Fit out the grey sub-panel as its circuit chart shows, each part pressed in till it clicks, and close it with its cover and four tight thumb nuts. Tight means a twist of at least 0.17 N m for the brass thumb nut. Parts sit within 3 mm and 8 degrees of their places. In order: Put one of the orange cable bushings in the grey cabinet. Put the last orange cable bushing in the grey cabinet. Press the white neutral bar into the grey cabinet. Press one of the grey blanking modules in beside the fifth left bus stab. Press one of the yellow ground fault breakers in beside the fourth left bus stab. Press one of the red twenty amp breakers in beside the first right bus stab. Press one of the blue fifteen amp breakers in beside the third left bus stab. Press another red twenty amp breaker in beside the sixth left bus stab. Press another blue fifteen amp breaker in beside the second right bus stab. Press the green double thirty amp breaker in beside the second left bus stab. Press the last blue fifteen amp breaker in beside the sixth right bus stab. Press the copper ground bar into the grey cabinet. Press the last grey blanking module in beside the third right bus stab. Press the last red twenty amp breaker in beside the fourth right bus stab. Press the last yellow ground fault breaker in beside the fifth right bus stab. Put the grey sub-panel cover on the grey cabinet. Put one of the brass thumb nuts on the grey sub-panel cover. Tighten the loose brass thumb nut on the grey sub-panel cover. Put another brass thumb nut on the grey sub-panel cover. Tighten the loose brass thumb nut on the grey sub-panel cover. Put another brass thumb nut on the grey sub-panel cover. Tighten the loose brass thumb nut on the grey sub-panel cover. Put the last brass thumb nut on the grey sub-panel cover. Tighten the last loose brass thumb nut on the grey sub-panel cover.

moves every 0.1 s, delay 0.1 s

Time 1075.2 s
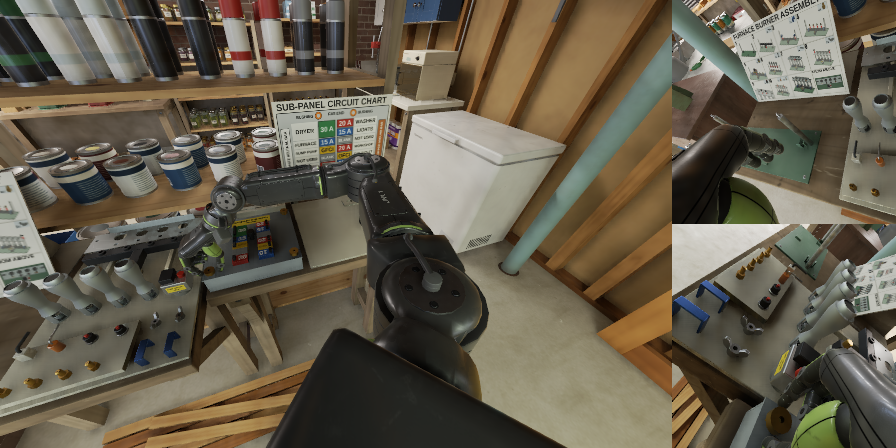C540 R426613339500600500405500469017t515525624i515569625m507544574r490540566l479539559e524557357 L370552265501600500588499452096t515512623i521394624m504394625r487393622l472396602e398537184 E439540

hold
Rt499505500i500494500
Rt500502500i500501499
Rt501512497i502485496m500500499r500500499l500500499
Rt503523492i505474490m500500497r500500497l500500498
Rt504531487i507465484l501500497
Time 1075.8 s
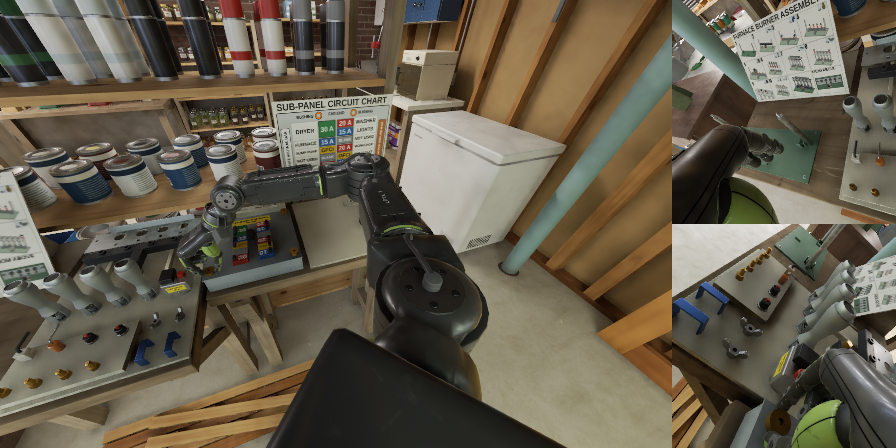C540 R426612339500600500405500469009t515530624i515564626m507544573r490540565l479539559e524556357 L370552265501600500588499452096t515512623i521394624m504394625r487393622l472396602e398537184 E439540

Rt503529488m500500497r500500497
Rt504529488m500500497r500500497l501500497
Ri505468486m500500497r500500497
R501499500500502500500t506527489i506470487m500500497r500500497l500500498
R501499500500507500500t505526490i505471488m500500497r500500497l500500498
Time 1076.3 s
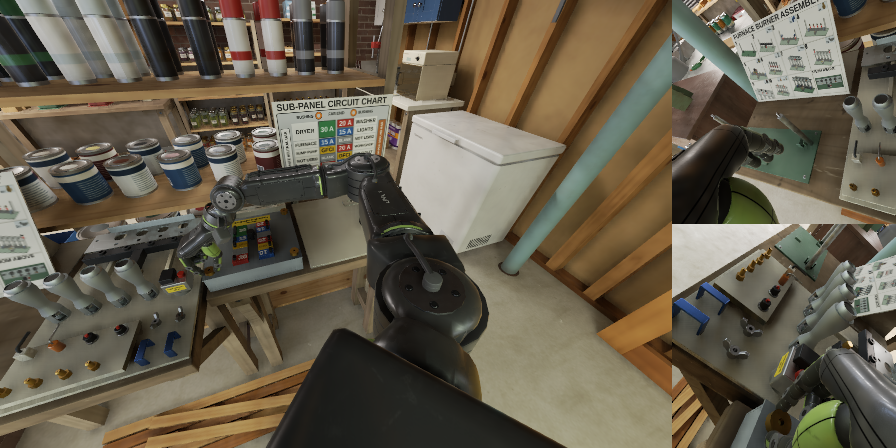C540 R426612339500600500405500469008t514531624i515563626m507544568r490540561l479539555e524557357 L370552265501600500588499452096t515512623i521394624m504394625r487393622l472396602e398537184 E439540

R501499500500512500500t505524491i505473489m500500497l500501498
R501499500500517500500t504522492i505474490m500500497r500501498l500501498
R501499500500520500500i504475490m500500497
R502499500500521499500t503521493m500501498r499501499l500501499
R502499500500518499500i504476491r499501499
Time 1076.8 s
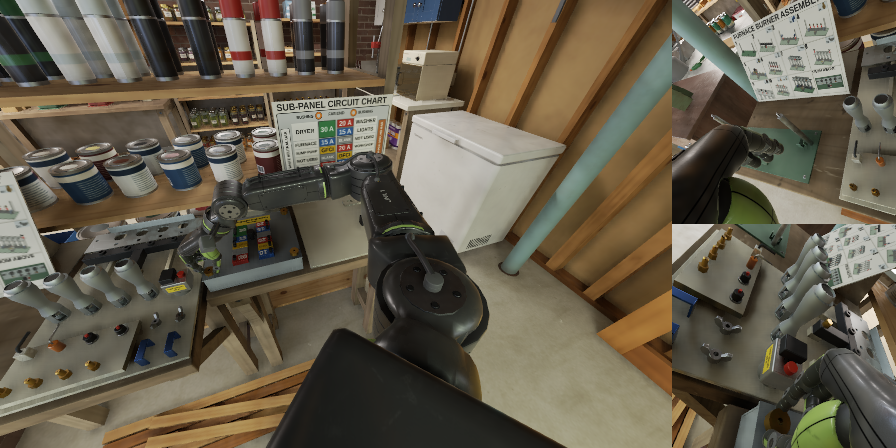C540 R426612339500600499400500501008t516531624i515563626m507544563r490541557l479540552e525556358 L370552265501600500588499452096t515512623i521394624m504394625r487393622l472396602e398537184 E439540

R501499499501514500500t501520493l500501499
R502499499501510500500r500501499l500501499
hold
Rt502521492i505474490r500502499
hold
